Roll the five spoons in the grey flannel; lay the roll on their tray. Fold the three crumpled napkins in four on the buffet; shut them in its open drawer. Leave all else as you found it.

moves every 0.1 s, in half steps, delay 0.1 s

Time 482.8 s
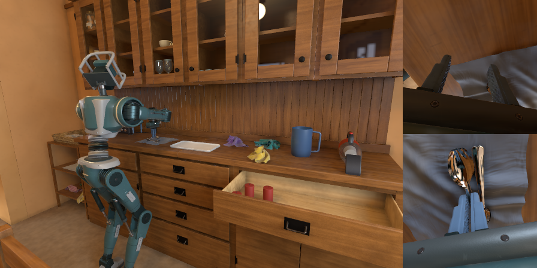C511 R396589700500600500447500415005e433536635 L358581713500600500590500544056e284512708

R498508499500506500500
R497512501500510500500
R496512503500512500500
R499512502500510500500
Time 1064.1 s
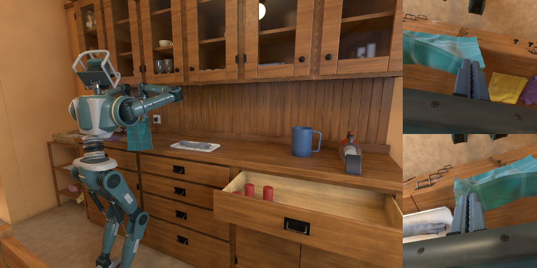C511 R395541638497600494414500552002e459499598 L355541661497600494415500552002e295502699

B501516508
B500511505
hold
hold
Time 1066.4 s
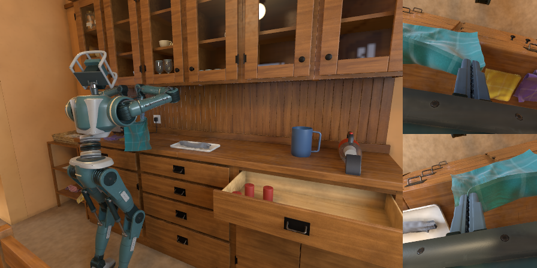C511 R391543644499600498414500551002e453501603 L351543666498600498414500551002e287502702

R529504539510502494500 L529504539510502494500
R528504539510500494500 L529504541510502494500
R530504538513500493500 L530504542513502493500
R529502539513502491500 L533504541513502491500
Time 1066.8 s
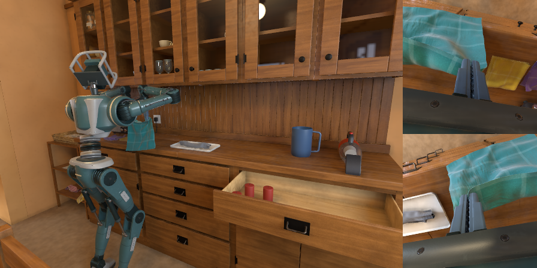C511 R397545651503600505414500552002e454502603 L358545675503600505415500552002e289503703

R529500539515502492500 L533502541514500489500
R529500541516502490500 L530500542516500490500
R529500541516502490500e500492496 L529500544516502490500
R529500541516500490500e500492496 L532500543517502488500
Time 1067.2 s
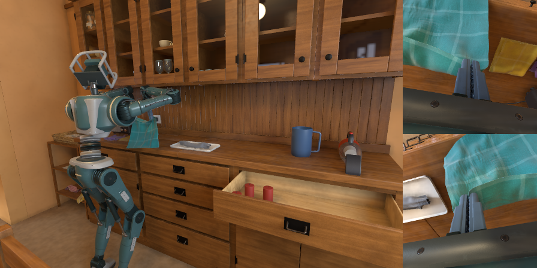C511 R404545660510598515415500553002e454503603 L365545684509598515415500553002e291504703

R530500542519500489500e502502496 L530502542517500488500
R529504541519502489500 L529504541518500491500
R529508541516502490500 L530508542516500490500
R529510541516500490500 L530510542517500488500e502502501
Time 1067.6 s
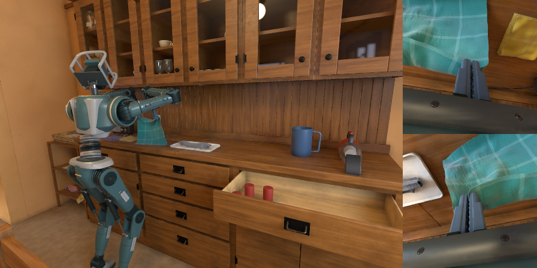C511 R410546669517595528416500554002e454503602 L371546693517595527415500553002e292504703

R527512540517498488500 L529514541517500488500
R527512540516500490500 L527514540516500490500
R525518539513500493500 L526518538511500492500
R524524537 L524522537506500496500
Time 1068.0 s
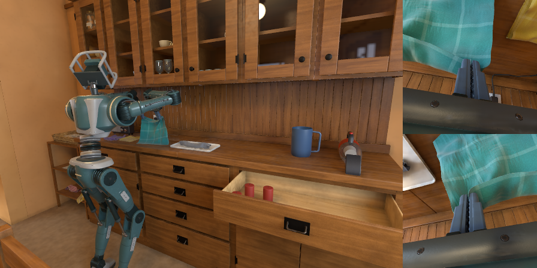C511 R416548678524589538416500553002e455505603 L378548702524589538415500553002e293506703

R521526533503500499500 L521526533
R522528531 L520530530501500498500
R520528530 L520530530
R520528530 L520530530500500500500
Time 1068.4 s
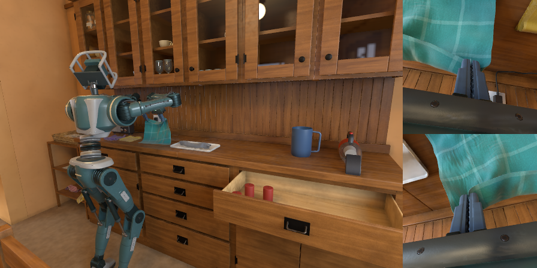C511 R422554685526588541416500554002e454508605 L383554709526588541416500554002e295510703

R519530530496500503500 L520530530496500504500
R520532528490500506500 L520530528490500506500
R518534527487500509500 L518532527487500507500e526512497
R517532529486500511500 L518532527485500508500e531510496
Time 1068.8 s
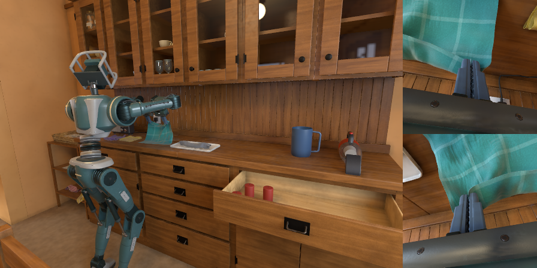C511 R426560692524589538416500554002e453512608 L387561716523590538416500554002e299513703

R518532527484500510500 L519532525485500508500e534514495
R518532527484500510500 L519532525484500510500e538514492
R516532526483500512500 L518532527483500512500
R515532523480500512500 L514532525480500512500
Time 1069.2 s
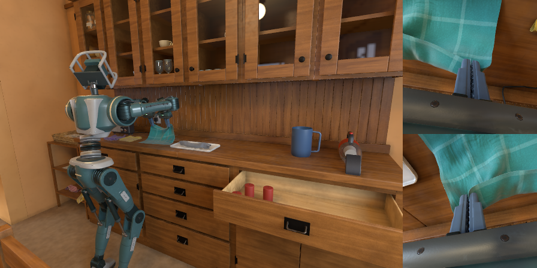C511 R430568698517595526416500554002e450515614 L391568721517595527416500554002e307516702

R514528521480498512500 L514528521480500512500
R512526517483498512500 L512524517483500512500
R509518513487500507500 L510516512487500507500
R504510509491500504500 L505510507491500504500
